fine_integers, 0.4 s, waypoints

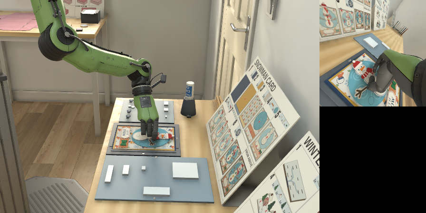R 251 -518 13, 2 -4 -100, -46 -89 3, 12, tips 17 28 106, 17 66 108, 6 43 74, -10 40 66. Base. Camera -396 -1329 645, 57 69 -45, 77 -63 2
25094,-51806,1335,30161,-7275,484,1216,1703,2757,10625,1726,6632,10804,633,4314,7382,-998,4042,6568,0,0,0

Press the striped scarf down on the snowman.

24730,-52820,870,30119,-7134,-121,1251,1703,2761,10625,1688,6624,10790,632,4321,7309,-997,4042,6578,0,0,-5
